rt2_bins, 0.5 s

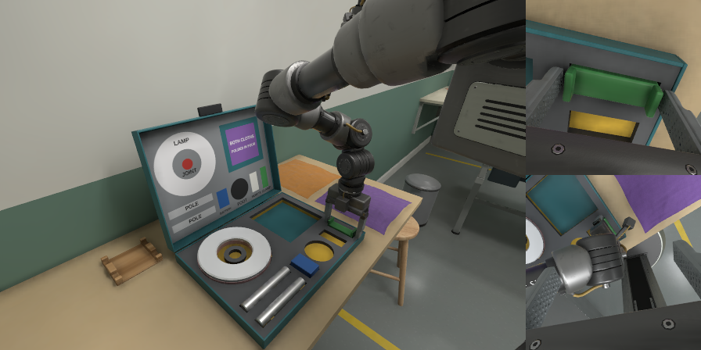R 455 36 460, 0 0 -100, 0 -100 0, 110. L 364 74 42, 0 0 -100, -93 -36 0, 94. Base. Camera -101 573 546, 80 -39 -47, -43 -90 2

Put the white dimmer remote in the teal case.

0 128 128 128 128 128 128 0 126 147 172 128 128 136 38 128 128 128
